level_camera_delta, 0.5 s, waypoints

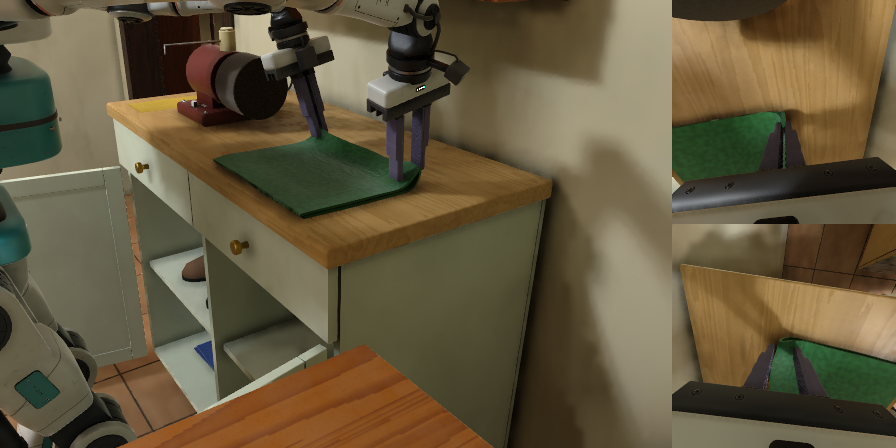R 119 328 959, 5 96 26, -80 20 -56, 36. L -32 326 1176, 27 96 -5, 80 -20 56, 5. Camera 1226, 0 41 91, 100 -1 0

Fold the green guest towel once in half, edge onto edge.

R520498513508500488502 L520500513509500488538
